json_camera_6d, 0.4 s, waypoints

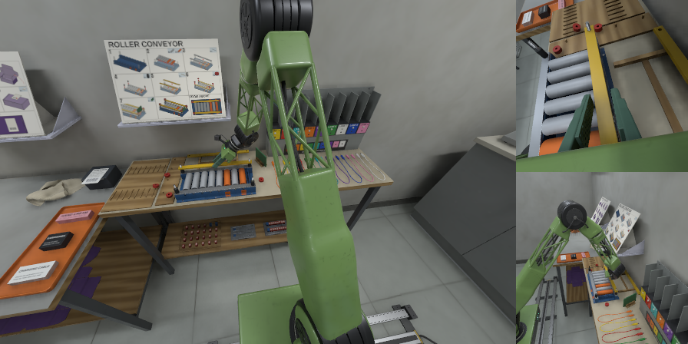R -227 -37 883, -72 59 37, -15 -65 75, 30. Base. Camera 627, 0 -75 -66
{"arm": {"position": [-0.227, -0.037, 0.883], "rotation": [-0.678, -0.483, -0.554, -0.147, -0.649, 0.746], "gripper": 0.030}, "base": [0.000, 0.000, 0.000]}

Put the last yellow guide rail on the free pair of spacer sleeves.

{"arm": {"position": [-0.215, -0.091, 0.899], "rotation": [-0.660, -0.408, -0.631, -0.146, -0.755, 0.640], "gripper": 0.030}, "base": [0.000, 0.000, 0.000]}
